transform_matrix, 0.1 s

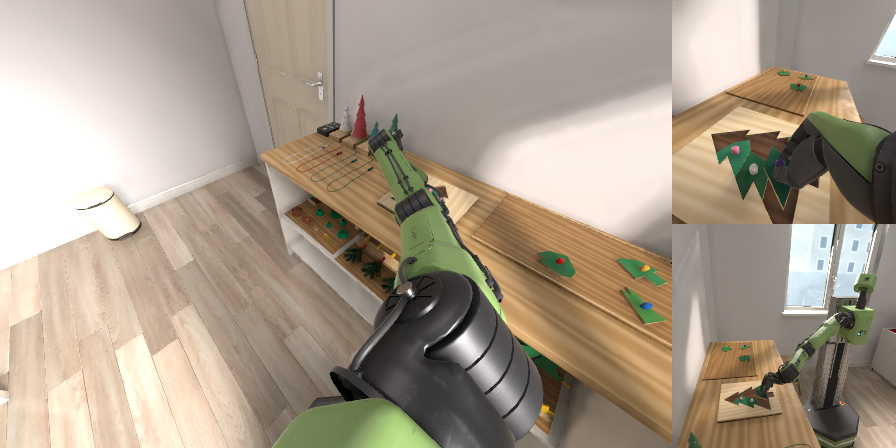R 320 -732 76, 0 -44 -90, -100 2 -1, 2, tips 16 35 124, 16 60 125, 6 45 63, -10 43 56. Base. Head -49 46. Camera 105 -61 562, 46 -52 -72, -75 -66 0
matrix: -0.022 -1.000 -0.003 0.320 -0.899 0.021 -0.437 -0.732 0.437 -0.007 -0.899 0.076; gripper: 0.002; thumb: 0.016 0.035 0.124; index: 0.016 0.060 0.125; middle: 0.006 0.045 0.063; ring: -0.010 0.043 0.056
base: 0.000 0.000 0.000
head: -0.849 0.799

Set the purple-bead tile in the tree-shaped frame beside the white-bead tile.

matrix: -0.023 -1.000 -0.003 0.318 -0.900 0.021 -0.436 -0.733 0.436 -0.008 -0.900 0.076; gripper: 0.000; thumb: 0.017 0.049 0.120; index: 0.018 0.046 0.121; ring: -0.010 0.042 0.056
base: 0.003 0.000 0.027
